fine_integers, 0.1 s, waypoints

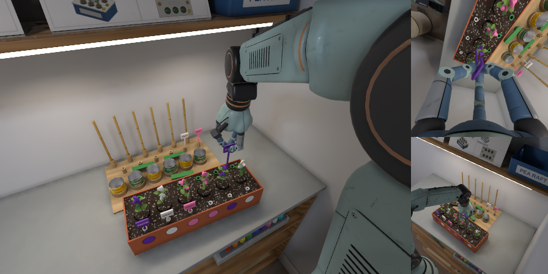R 401 -103 1181, 12 0 -99, 99 -8 12, 3, tips 0 -15 146, 6 3 146, -6 3 146. Base. Camera 44 169 1574, 68 -37 -63, -48 -88 0
40054,-10342,118053,22420,20730,1324,255,0,-1451,14638,609,333,14572,-554,317,14585,0,0,0

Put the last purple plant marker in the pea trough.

36869,-12031,112053,22386,20807,1302,0,0,-613,14230,-299,-197,13983,378,-218,14015,-1,27,0
